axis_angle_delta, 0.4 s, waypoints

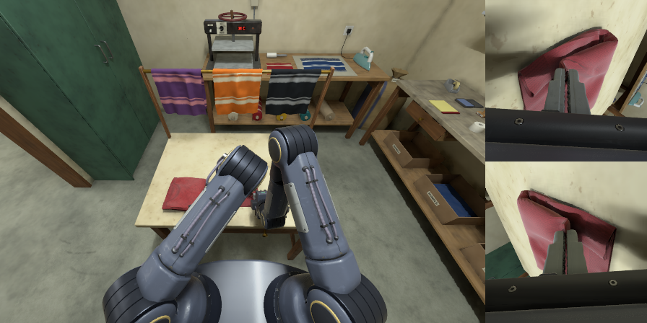R 470 -61 845, 74 20 -64, -66 1 -75, 2. L 472 89 844, 73 -21 -65, 66 -1 75, 3. Base. Head 0 50. Camera 51 0 1600, 64 0 -77, 0 -100 0

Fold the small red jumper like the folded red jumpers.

right position: -0.2 0.0 -0.7; rotation: 0.01 -1.00 0.07 1.3; gripper: 0.1
left position: -0.3 0.0 -0.7; rotation: -0.01 -1.00 0.01 1.4; gripper: 0.1
base: 0.0 0.0 0.0
head: 0.1 0.0
